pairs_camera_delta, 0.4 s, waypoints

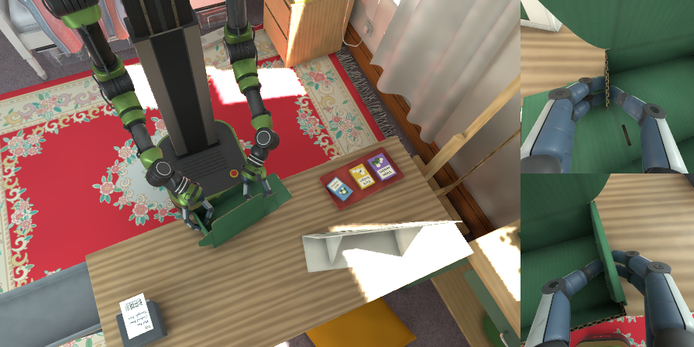R -206 180 1344, 28 92 28, -92 34 -18, 10, tips 0 -13 142, 12 13 145, -12 16 145. L -2 108 1388, 19 95 25, -97 22 -11, 0, tips 0 6 142, 12 -9 145, -12 -7 144. Base. Camera 2198, 1 -42 -91

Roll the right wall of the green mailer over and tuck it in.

R: position x=+8 y=+14 z=-9 rotation rx=-4.6 ry=+2.0 rz=-0.9 grip=-10 thumb thumb_x=+0 thumb_y=+3 thumb_z=-1 index index_x=+0 index_y=-2 index_z=-1 middle middle_x=+0 middle_y=-4 middle_z=-1 | L: position x=-2 y=+1 z=+8 rotation rx=+0.8 ry=-0.1 rz=+0.5 thumb thumb_x=+0 thumb_y=-17 thumb_z=-9 index index_x=+0 index_y=+17 index_z=-8 middle middle_x=+0 middle_y=+14 middle_z=-6 | base forward=+0 left=+0 turn_left=+0.0
